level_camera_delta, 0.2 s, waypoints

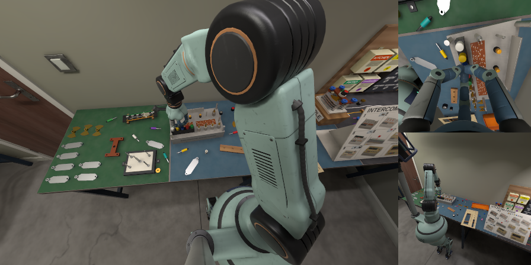R -98 564 373, 1 100 -1, 54 1 84, 0, tips 0 -8 146, 6 3 146, -6 3 146. Base. Head -5 60. Camera 713, 0 87 50, 100 0 0

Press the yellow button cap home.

R499501500500500500501t500503498i495497497m505498497 B500500500 E499499
